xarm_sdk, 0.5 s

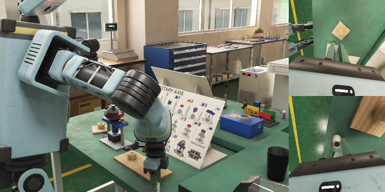R 242 -439 35, 1 0 -100, 87 49 1, 28. L 383 195 259, 0 0 -100, 100 -2 0, 15. Base. Camera -389 -1135 643, 62 73 -28, 76 -65 -2
right.set_servo_cartesian([242.3, -439.5, 35.3, 179.4, 0.5, 119.1])
right.set_gripper_position(214)
left.set_servo_cartesian([383.0, 194.7, 258.6, 179.9, -0.2, 88.9])
left.set_gripper_position(118)
base.move(0.0, 0.0, 0.0)

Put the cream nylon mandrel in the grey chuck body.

right.set_servo_cartesian([260.6, -375.3, 95.2, 179.8, 0.4, 129.5])
right.set_gripper_position(0)
left.set_servo_cartesian([383.1, 194.7, 258.8, 179.9, -0.2, 88.9])
base.move(0.1, 0.1, 0.0)
